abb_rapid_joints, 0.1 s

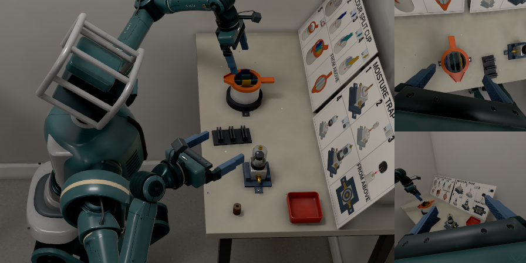R joints 79 80 -19 137 -85 57 23, 352 -196 1219, 79 59 -12, 61 -77 20, 110. L joints 114 67 -82 104 -79 98 19, 451 317 1037, 29 -11 -95, -35 -94 0, 110. Torso joints 264. Base. Camera 248 -1083 2274, 4 66 -75, 100 -4 1
T_ROB_R: MoveAbsJ [79.2,80.0,-19.1,136.7,-85.1,57.0,22.8], vmax, fine, tool0;
T_ROB_R: g_MoveTo 110.0;
T_ROB_L: MoveAbsJ [113.9,66.6,-82.4,103.8,-78.8,98.5,19.4], vmax, fine, tool0;
T_ROB_L: g_MoveTo 110.0;
Set_torso [263.7];
Set_base [0.0,0.0,0.0];

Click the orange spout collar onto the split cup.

T_ROB_R: MoveAbsJ [79.2,79.9,-19.1,136.7,-85.1,57.1,22.8], vmax, fine, tool0;
T_ROB_L: MoveAbsJ [115.2,66.8,-81.4,104.7,-77.4,100.5,20.7], vmax, fine, tool0;
Set_base [0.0,-0.2,0.0];
